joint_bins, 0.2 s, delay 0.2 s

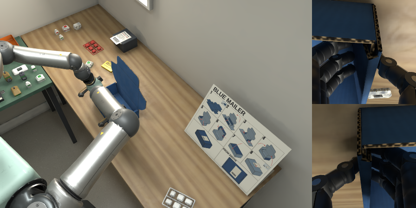R joints 100 3 -119 85 -64 -5 96, 597 -4 35, 30 -6 -95, 23 97 1, 3, tips 0 -10 142, 23 11 144, 0 11 146, -23 10 145. L joints 98 36 -116 87 -54 -2 35, 659 211 35, 29 -10 -95, 28 96 -1, 22, tips 0 19 144, 23 -24 146, 0 -20 147, -23 -19 146. Torso joints 691. Base. Camera 112 -603 1200, 47 37 -80, 62 -78 0

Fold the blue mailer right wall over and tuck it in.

128 128 128 128 128 128 128 0 128 127 129 128 128 128 128 127 128 128 128 128 128 128 128 128 128 128 128 0 128 124 127 128 132 127 128 132 127 128 133 127 128 128 128 128
